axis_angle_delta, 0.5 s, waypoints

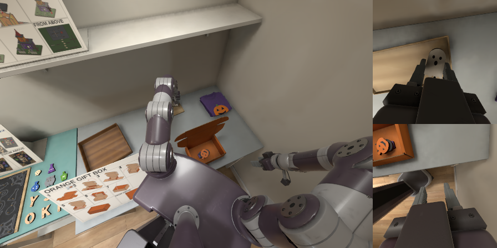R 345 -221 161, 12 28 -95, 81 -58 -7, 45. L 550 458 53, 10 7 -99, 57 -82 0, 45. Base. Camera 3 36 858, 44 25 -86, 49 -87 0

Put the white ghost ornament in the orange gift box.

right position: -0.1 -0.1 0.0; rotation: 0.70 -0.72 -0.05 0.1
left position: -7.8 -11.2 14.2; rotation: 0.01 0.04 1.00 7.1; gripper: 2.6
base: 0.0 0.0 0.0
